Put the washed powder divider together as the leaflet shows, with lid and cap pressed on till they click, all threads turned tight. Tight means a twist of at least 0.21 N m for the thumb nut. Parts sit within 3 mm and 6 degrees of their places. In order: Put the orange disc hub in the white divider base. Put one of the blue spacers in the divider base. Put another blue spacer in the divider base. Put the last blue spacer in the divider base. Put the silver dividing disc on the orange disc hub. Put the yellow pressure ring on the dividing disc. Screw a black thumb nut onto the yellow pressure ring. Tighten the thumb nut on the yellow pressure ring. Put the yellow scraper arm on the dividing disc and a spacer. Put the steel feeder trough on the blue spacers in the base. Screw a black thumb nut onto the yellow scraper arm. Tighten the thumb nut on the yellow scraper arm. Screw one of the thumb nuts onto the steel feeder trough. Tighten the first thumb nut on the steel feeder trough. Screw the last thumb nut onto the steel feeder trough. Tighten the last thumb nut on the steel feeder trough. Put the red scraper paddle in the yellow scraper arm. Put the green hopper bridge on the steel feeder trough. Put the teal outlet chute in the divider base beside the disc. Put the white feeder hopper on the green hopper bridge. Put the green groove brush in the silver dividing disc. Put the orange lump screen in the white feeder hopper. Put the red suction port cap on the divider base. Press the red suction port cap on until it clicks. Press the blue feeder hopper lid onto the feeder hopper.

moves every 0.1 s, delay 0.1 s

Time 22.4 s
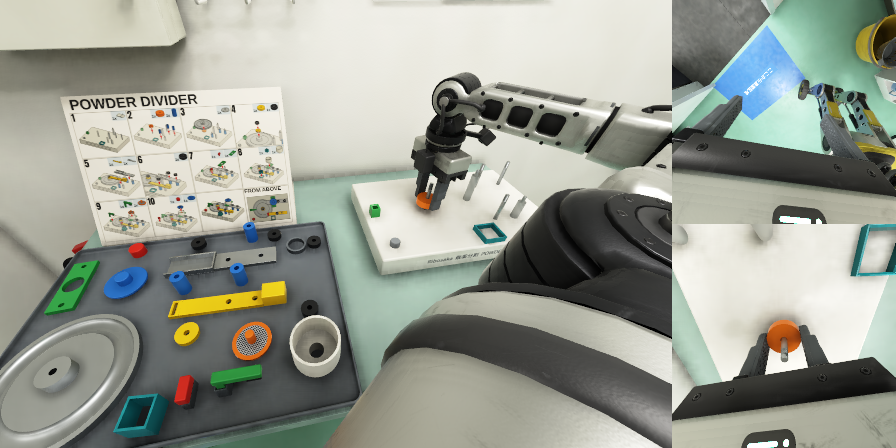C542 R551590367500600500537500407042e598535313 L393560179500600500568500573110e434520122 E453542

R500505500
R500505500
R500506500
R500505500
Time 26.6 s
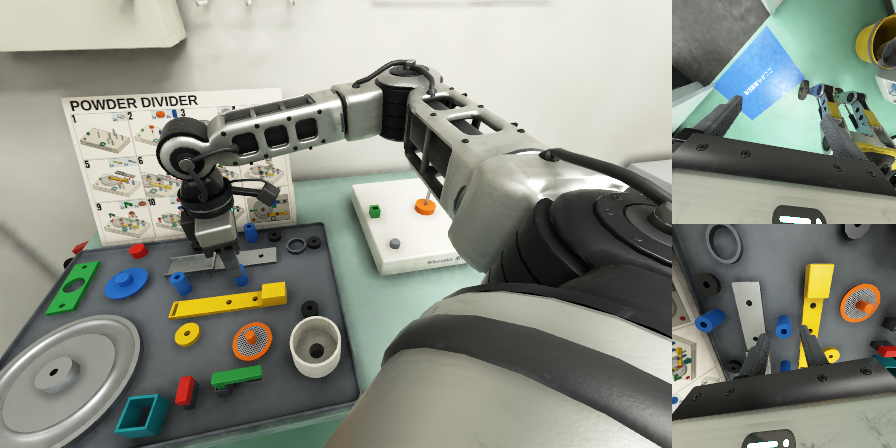C542 R456593326500600500537500407042e524531346 L393560179500600500568500573110e434520122 E453542

hold
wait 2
R500502500
R499505501
R499511501
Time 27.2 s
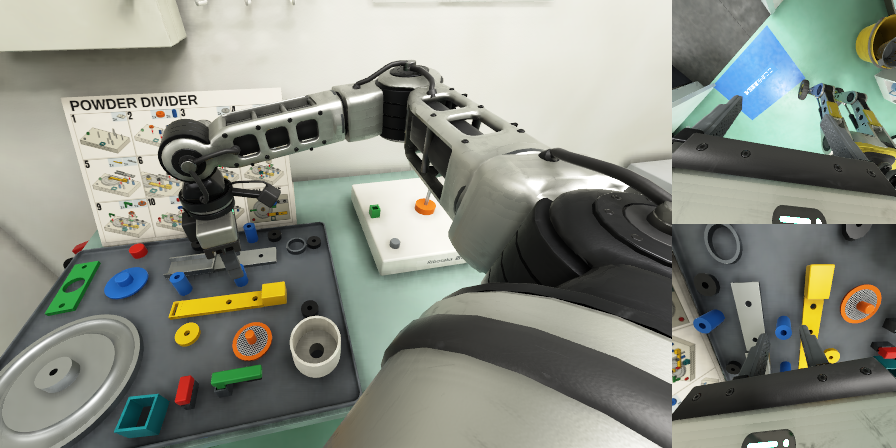C542 R456594327500600500537500407042e525531346 L393560179500600500568500573110e434520122 E453542

R500515500
R500514500
R500510500
R500507500
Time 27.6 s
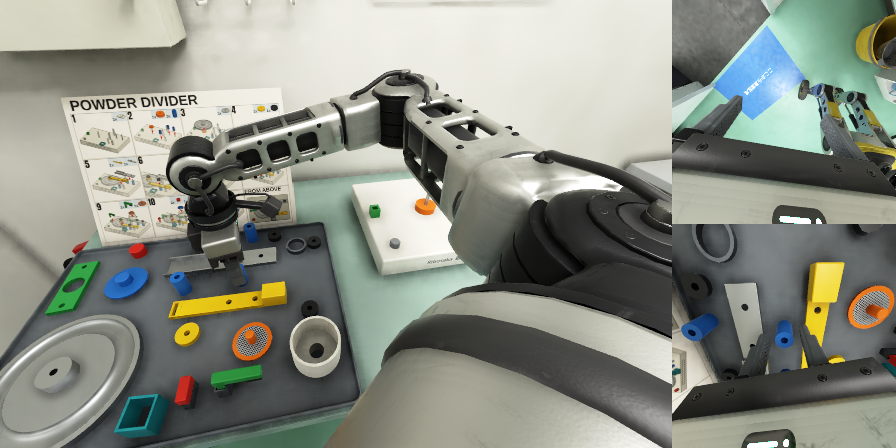C542 R456599327500600500537500407042e524534346 L393560179500600500568500573110e434520122 E453542

R500505500
hold
hold
R500500500500500500460
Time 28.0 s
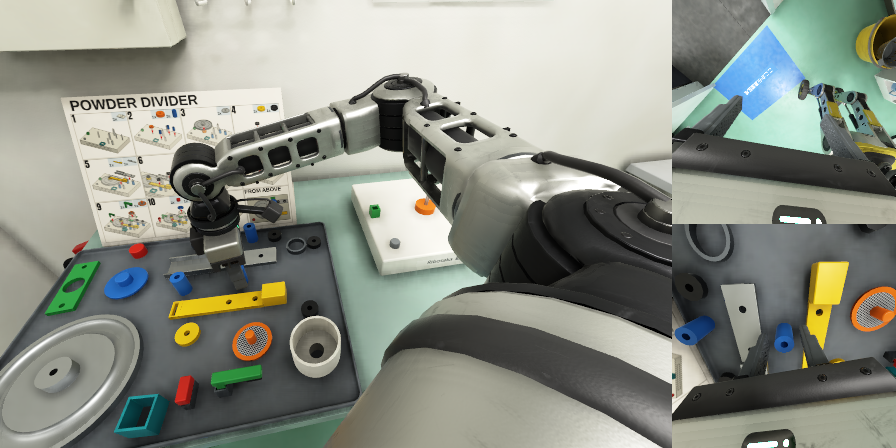C542 R456601327500600500537500407042e524534346 L393560179500600500568500573110e434520122 E453542

R500500500500500500460
R500500500500500500475
hold
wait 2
R502491500
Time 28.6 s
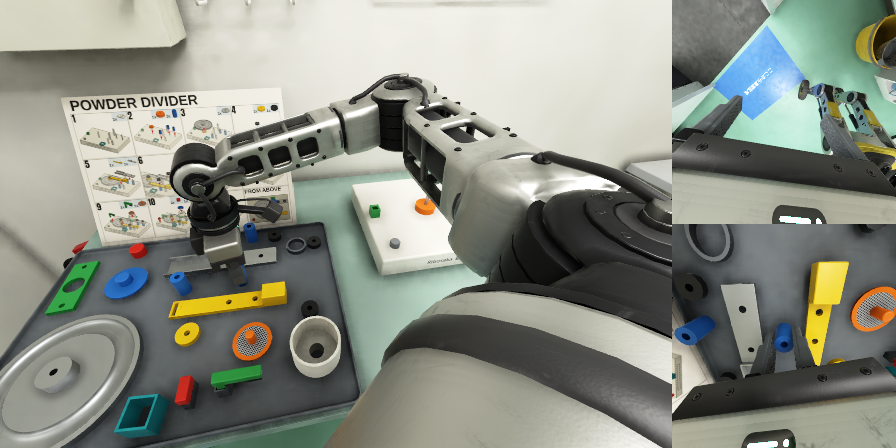C542 R456601327500600500537500407023e524534346 L393560179500600500568500573110e434520122 E453542

R506482500
R517476499
R529476499
R541480500
